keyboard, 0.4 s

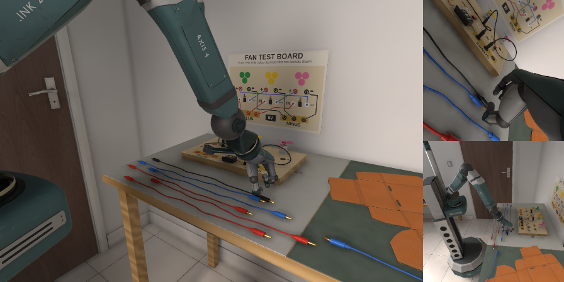R 130 337 599, 16 98 -15, 67 0 74, 11, tips 17 29 107, 18 65 108, 6 44 74. Base. Camera 364, -1 31 95, 100 3 0

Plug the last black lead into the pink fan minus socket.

> f7 s1 i1 e1 j1 x6 thumb 0 4 -1 index 1 -4 -1
